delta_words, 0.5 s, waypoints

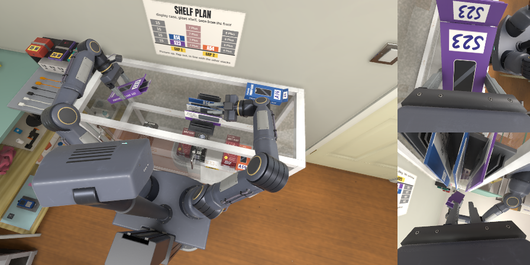R 49 714 477, -90 37 23, -10 36 -93, 22. L -363 726 597, 41 88 -22, -11 -19 -97, 91. Base. Camera 1949, -1 90 45, 100 1 0

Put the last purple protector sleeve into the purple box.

R right 96 down 20 near 30 tipnear 20 cw 7 tipleft 8 L right 0 close 8
